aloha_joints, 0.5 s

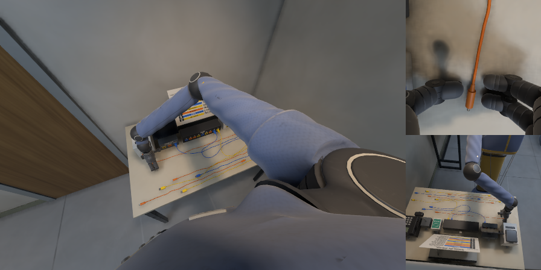R joints 78 3 -122 82 -52 -10 -16, 686 139 2, 5 6 -100, -99 -10 -6, 25, tips 0 -25 159, 15 23 158, -15 23 160. Torso joints 930. Base. Camera 126 -32 939, 57 -23 -79, -38 -92 0
[1.362, 0.052, -2.129, 1.438, -0.914, -0.182, -0.280, 0.16, 0.000, -0.025, 0.159, 0.015, 0.023, 0.158, -0.015, 0.023, 0.160, 0.930, 0.000, 0.000, 0.000]

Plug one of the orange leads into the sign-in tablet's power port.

[1.357, 0.051, -2.133, 1.432, -0.906, -0.188, -0.285, 0.10, 0.000, -0.019, 0.158, 0.015, 0.020, 0.160, -0.015, 0.017, 0.160, 0.929, 0.000, 0.000, 0.000]
